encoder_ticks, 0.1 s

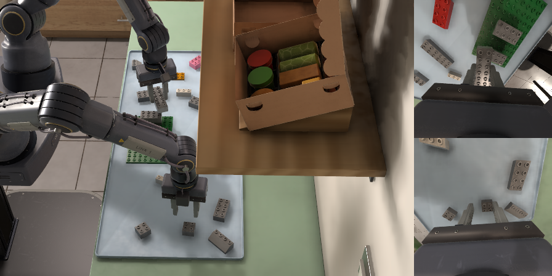R joints 18 51 10 78 -35 53 -74, 557 -310 64, 0 1 -100, 99 -11 0, 43. L joints -9 45 9 102 -38 46 -25, 457 91 100, 1 0 -100, -94 -33 -1, 30. Torso joints 532. Base. Camera 646 -1364 1449, -2 69 -72, 100 2 -1
2256,2625,2163,2930,1654,2653,1203,43,1944,2556,2151,3210,1619,2568,1761,30,532,0,0,2048

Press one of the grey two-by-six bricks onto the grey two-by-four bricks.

2280,2643,2164,2892,1656,2658,1173,43,1902,2582,2184,3245,1586,2553,1712,0,532,0,0,2048
